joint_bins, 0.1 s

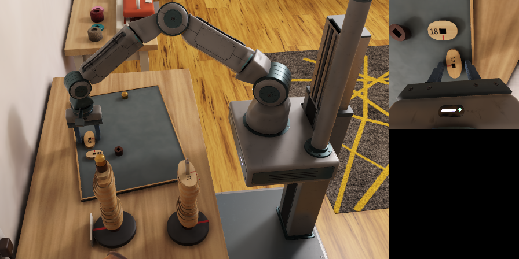R joints 23 56 39 77 -37 59 107, 678 -3 25, 1 0 -100, 100 10 1, 52. Torso joints 497. Base. Camera 438 1070 1014, -9 -73 -67, -99 11 1

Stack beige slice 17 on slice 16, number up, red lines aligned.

128 128 128 128 128 128 128 122 128 128 128 128
